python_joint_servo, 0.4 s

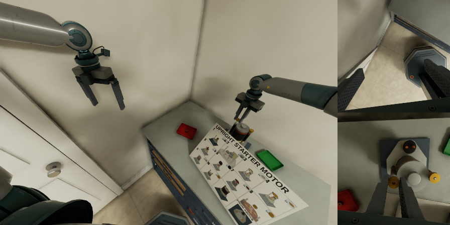R joints 95 37 -106 74 -83 78 -97, 723 -312 1086, 0 0 -100, -74 -67 0, 23. L joints -23 128 27 120 120 -73 42, 469 371 1290, 0 0 -100, 0 -100 0, 128. Torso joints 878. Base. Camera 137 18 1609, 72 16 -68, 21 -98 0
right.servo_j([1.651, 0.653, -1.854, 1.287, -1.448, 1.362, -1.698])
right.gripper.move(0.023)
left.servo_j([-0.394, 2.231, 0.469, 2.102, 2.099, -1.266, 0.735])
left.gripper.move(0.128)
torso.move(0.878)
base.move(0.000, 0.000, 0.000)

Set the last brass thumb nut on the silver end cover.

right.servo_j([1.626, 0.651, -1.867, 1.282, -1.450, 1.326, -1.702])
right.gripper.move(0.000)
left.servo_j([-0.395, 2.231, 0.468, 2.104, 2.098, -1.264, 0.736])
